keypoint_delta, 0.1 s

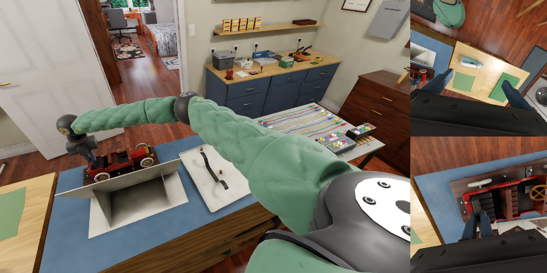R -536 655 569, 0 100 0, 89 0 45, 10. L -760 132 -104, 0 100 0, -83 0 -56, 110. Base. Head -34 41. Camera 788, 1 66 75, 100 -1 0

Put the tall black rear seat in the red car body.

R497501498510500505492500496 L500500500 B500500500
